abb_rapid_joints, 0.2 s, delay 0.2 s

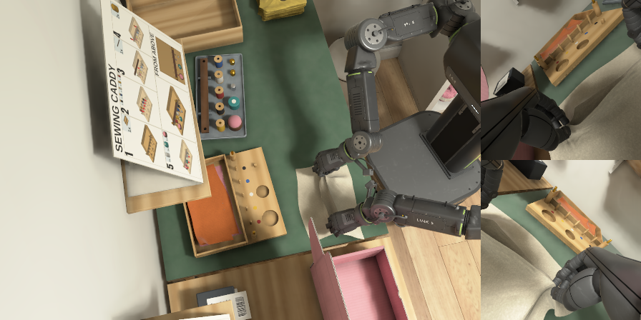R joints 103 8 -117 85 -115 69 -78, 593 7 49, 3 0 -100, 97 -26 3, 1, tips 13 36 103, 18 48 105, 4 51 104, -11 47 102, -23 48 91. L joints 103 38 -118 87 73 -40 47, 637 165 48, 1 -1 -100, -97 26 -1, 0, tips 14 -37 102, 18 -49 104, 4 -50 104, -11 -48 103, -23 -49 92. Torso joints 613. Base. Camera 990 364 1458, -12 -34 -93, -90 43 -4
T_ROB_R: MoveAbsJ [103.3,8.1,-116.9,85.3,-115.3,69.3,-78.1], vmax, fine, tool0;
T_ROB_R: g_MoveTo 0.7;
T_ROB_R: Set_thumb [13.5,36.2,102.6];
T_ROB_R: Set_index [18.0,47.9,104.5];
T_ROB_R: Set_middle [3.9,51.1,104.4];
T_ROB_R: Set_ring [-10.6,46.7,102.3];
T_ROB_R: Set_little [-23.3,47.8,91.4];
T_ROB_L: MoveAbsJ [102.7,37.8,-118.1,87.3,73.2,-40.1,47.2], vmax, fine, tool0;
T_ROB_L: g_MoveTo 0.1;
T_ROB_L: Set_thumb [13.9,-37.1,102.2];
T_ROB_L: Set_index [18.0,-49.4,104.2];
T_ROB_L: Set_middle [3.9,-50.3,104.0];
T_ROB_L: Set_ring [-10.5,-47.7,102.5];
T_ROB_L: Set_little [-23.2,-48.8,91.8];
Set_torso [612.8];
Set_base [0.0,0.0,0.0];

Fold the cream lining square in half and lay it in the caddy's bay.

T_ROB_R: MoveAbsJ [105.2,8.6,-115.6,85.8,-113.4,70.5,-79.6], vmax, fine, tool0;
T_ROB_R: g_MoveTo 0.0;
T_ROB_R: Set_thumb [13.9,41.5,100.5];
T_ROB_R: Set_index [17.7,44.2,103.3];
T_ROB_R: Set_middle [3.9,49.7,103.8];
T_ROB_R: Set_ring [-10.6,45.7,102.3];
T_ROB_R: Set_little [-23.2,48.1,91.4];
T_ROB_L: MoveAbsJ [105.2,38.0,-118.1,87.7,75.9,-41.4,45.5], vmax, fine, tool0;
T_ROB_L: g_MoveTo 0.2;
T_ROB_L: Set_thumb [14.1,-41.0,100.5];
T_ROB_L: Set_index [17.7,-46.5,103.1];
T_ROB_L: Set_middle [3.9,-49.9,104.0];
T_ROB_L: Set_ring [-10.5,-47.4,102.5];
Set_torso [613.6];
Set_base [0.1,0.0,0.0];
